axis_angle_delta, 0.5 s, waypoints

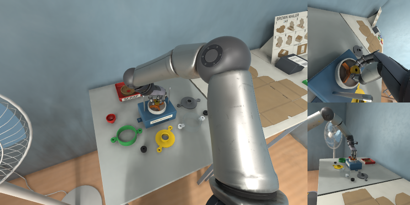R 529 -213 99, 1 -1 -100, 5 -100 1, 19, tips 12 22 104, 21 53 105, 5 53 105, -8 36 47. Base. Head -22 48. Camera 124 -30 581, 62 -26 -74, -38 -92 0

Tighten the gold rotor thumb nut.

position: 0.0 0.1 0.0; rotation: 0.01 0.00 -1.00 21.7; gripper: 0.4; thumb: 0.5 2.1 -0.6; index: -0.2 -1.0 -0.3; middle: 0.0 -0.8 -0.4; ring: 0.0 0.0 0.0
base: 0.0 0.0 0.0
head: 0.1 0.0
